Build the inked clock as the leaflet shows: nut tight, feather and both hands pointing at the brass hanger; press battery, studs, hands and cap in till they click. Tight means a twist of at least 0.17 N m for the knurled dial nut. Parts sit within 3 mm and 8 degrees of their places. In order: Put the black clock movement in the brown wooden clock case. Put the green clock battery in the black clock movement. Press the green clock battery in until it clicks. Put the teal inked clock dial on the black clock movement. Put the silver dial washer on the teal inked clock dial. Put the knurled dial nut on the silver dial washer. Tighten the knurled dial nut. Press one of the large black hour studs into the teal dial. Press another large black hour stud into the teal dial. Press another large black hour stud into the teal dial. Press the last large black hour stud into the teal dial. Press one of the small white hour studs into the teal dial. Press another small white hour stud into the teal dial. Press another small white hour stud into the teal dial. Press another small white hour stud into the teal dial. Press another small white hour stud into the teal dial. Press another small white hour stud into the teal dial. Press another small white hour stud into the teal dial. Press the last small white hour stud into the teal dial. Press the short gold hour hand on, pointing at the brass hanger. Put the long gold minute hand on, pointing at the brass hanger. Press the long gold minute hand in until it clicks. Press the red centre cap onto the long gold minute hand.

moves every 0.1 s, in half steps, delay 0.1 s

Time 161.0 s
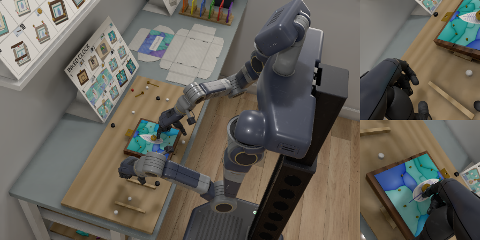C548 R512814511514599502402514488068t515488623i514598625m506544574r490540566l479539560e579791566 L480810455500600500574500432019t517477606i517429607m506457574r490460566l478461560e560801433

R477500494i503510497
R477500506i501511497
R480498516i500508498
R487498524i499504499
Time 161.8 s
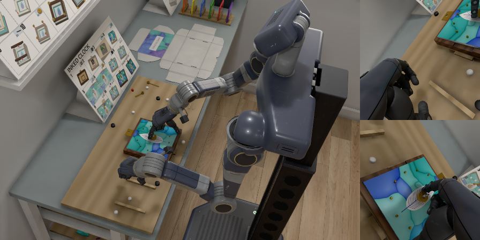C548 R506814513514599501402514486073t515488623i519609622m506544574r490540566l479539560e577790567 L480810455500600500574500432019t517477606i517429607m506457574r490460566l478461560e560801433

R529500507i497487503
R529500492i499487504
R524498481i501489503
R514498478
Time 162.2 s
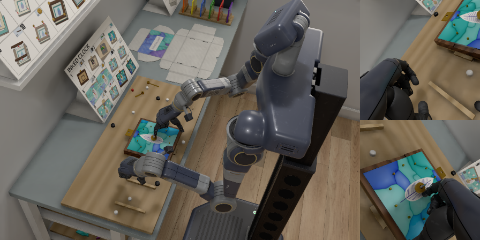C548 R510814515514599502402514488068t515488623i513599625m506544574r490540566l479539560e582791567 L480810455500600500574500432019t517477606i517429607m506457574r490460566l478461560e560801433

R507500478i501507499
R503500486i501511498
R502500496i501509498
Ri501507498
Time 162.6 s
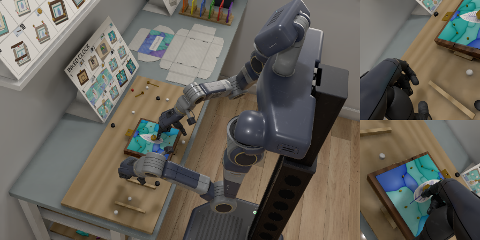C548 R512814511514599502402514487069t515488623i514599626m506544574r490540566l479539560e581792565 L480810455500600500574500432019t517477606i517429607m506457574r490460566l478461560e560801433

Ri501508497
Ri501507497
R497498495i501507497
R491498487i501508497
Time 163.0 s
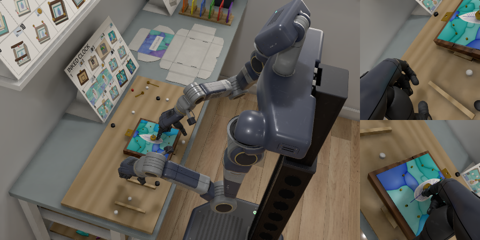C548 R512814511514599502402515487070t515488623i515602625m506544574r490540566l479539560e581792565 L480810455500600500574500432019t517477606i517429607m506457574r490460566l478461560e560801433

R484498484i501510496
R477500492i501512496
R474500501i500513495
R476498512i498512495e484488511
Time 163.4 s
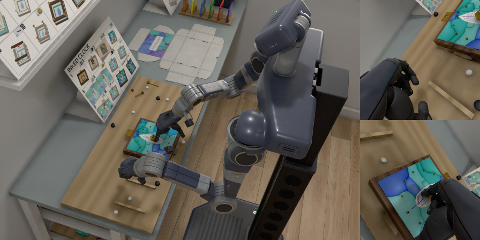C548 R509814509515599502402515487070t515488623i517602625m506544574r490540566l479539560e576791564 L480810455500600500574500432019t517477606i517429607m506457574r490460566l478461560e560801433

R485498520
R494500523i499499500
R503498522i500494502
R513498518i500494503
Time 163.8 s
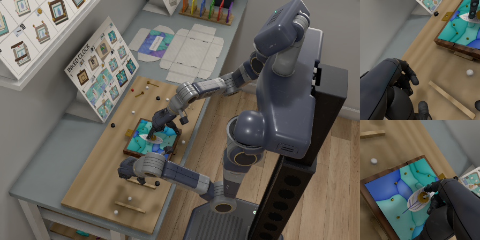C548 R505814512514599502402514487075t515488623i516612621m506544574r490540566l479539560e575789566 L480810455500600500574500432019t517477606i517429607m506457574r490460566l478461560e560801433

R520500515i500496502
R525500507i500494502
R525500497i500493503
R525500490i501492503
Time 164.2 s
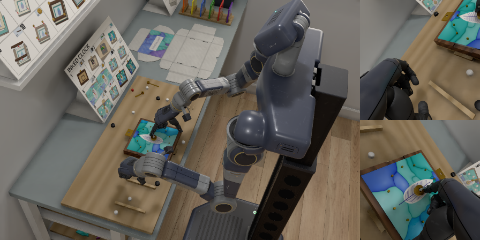C548 R508814516514599501402514488074t515488623i515611621m506544574r490540566l479539560e581791567 L480810455500600500574500432019t517477606i517429607m506457574r490460566l478461560e560801433

R522500480i502492503
R513500474i503493503
R503500469i505496502
R492500471
